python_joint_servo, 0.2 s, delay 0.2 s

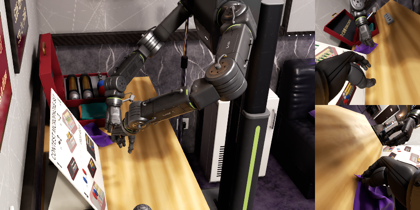R joints 42 7 -72 65 65 -42 -54, 484 99 28, 21 4 -98, -4 100 3, 0, tips 12 30 106, 20 40 105, 6 43 107, -8 36 47, -18 35 43. L joints 60 66 -94 93 112 -33 -60, 459 284 96, 0 0 -100, -44 90 0, 33, tips 13 -17 104, 20 -62 106, 5 -62 105, -8 -34 56, -18 -33 50. Torso joints 845. Base. Camera 612 1489 911, -18 -86 -47, -98 19 3
right.servo_j([0.733, 0.129, -1.252, 1.130, 1.133, -0.734, -0.935])
right.gripper.move(0.000)
right.move_thumb(0.012, 0.030, 0.106)
right.move_index(0.020, 0.040, 0.105)
right.move_middle(0.006, 0.043, 0.107)
right.move_ring(-0.008, 0.036, 0.047)
right.move_little(-0.018, 0.035, 0.043)
left.servo_j([1.051, 1.153, -1.644, 1.615, 1.959, -0.576, -1.046])
left.gripper.move(0.033)
left.move_thumb(0.013, -0.017, 0.104)
left.move_index(0.020, -0.062, 0.106)
left.move_middle(0.005, -0.062, 0.105)
left.move_ring(-0.008, -0.034, 0.056)
left.move_little(-0.018, -0.033, 0.050)
torso.move(0.845)
base.move(0.000, 0.000, 0.000)

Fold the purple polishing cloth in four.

right.servo_j([0.682, 0.224, -1.275, 1.352, 1.021, -0.789, -0.746])
right.move_thumb(0.016, 0.065, 0.089)
right.move_index(0.015, 0.027, 0.099)
right.move_middle(0.002, 0.024, 0.096)
right.move_ring(-0.009, 0.036, 0.047)
right.move_little(-0.018, 0.034, 0.044)
left.servo_j([1.051, 1.153, -1.644, 1.616, 1.958, -0.576, -1.045])
left.gripper.move(0.032)
left.move_thumb(0.013, -0.016, 0.104)
